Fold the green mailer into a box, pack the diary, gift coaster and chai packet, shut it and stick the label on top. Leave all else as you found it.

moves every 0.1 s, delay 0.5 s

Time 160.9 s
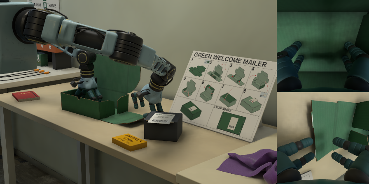C514 R502621663463587534436450558036t519474611i519526611m481526611r481474611e489545582 L443627714500600500426500568095t519556631i519445631m481445631r481556631e377539737

R494520504497500497500 Lt500500501
R487512508
R481504512 Li500499500m500498500
R477500513
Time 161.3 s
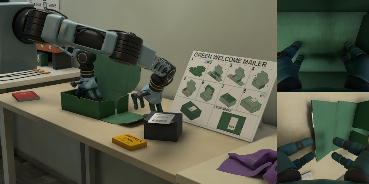C514 R502622663463587534436450558036t519474611i519526611m481526611r481474611e489546582 L443627714500600500426500568095t519556631i519445631m481445631r481556631e377539737

R479494511502500502500t500499500 Li500499500m500499500r500498501
R485485507507500508500 Lt500496501i500506501m500506501r500492502
R491477503512500513500 Lt500492501i500513502m500513502r500486502
R495473503515500516500e498501487 Lt500489501i500517501m500516501r500483501
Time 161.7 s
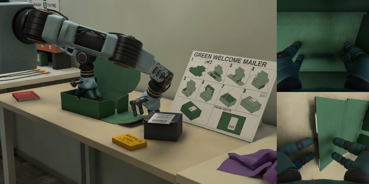C514 R501629664466589531435454560036t519474611i519526611m481526611r481474610e488548585 L443627714500600500426500568095t519556631i519445632m481445632r481556631e377539737

R495471505515500516500
R493470508514500515500 L498508501t500493501i500513501m500513501r500489501
R489470510510500512500 Lt500498500i500506501m500506501r500496501
R485472514 Lt500501500i500502501m500502501r500500501
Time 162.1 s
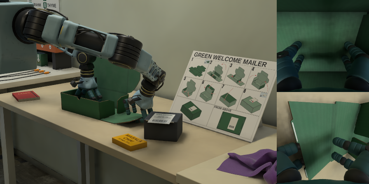C514 R494627668464587533436451559036t519474610i519526611m481526611r481474610e488549585 L443627714500600500426500568095t519556632i519445632m481445632r481555631e377539737

R482473516 Li500499500m500499500r500503500
R481474517 Lt500503500i500498500m500498500r500504500
R481475518 Li500497500m500497500r500505500
R480477519 Lt500503500i500496500m500496500r500506500
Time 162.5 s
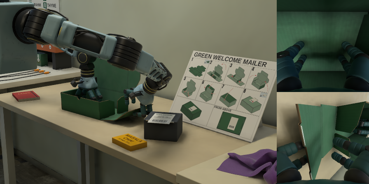C514 R492618669450573547446431549036t519474611i519526611m481526611r481474611e488549581 L443626714500600500426500568083t519550632i519451632m481451632r481547632e377539737

R478479520e503492507
R477481521 Lt500502499m500495499r500507499
R476484522 Li500496499
R476487523 Lr500507499
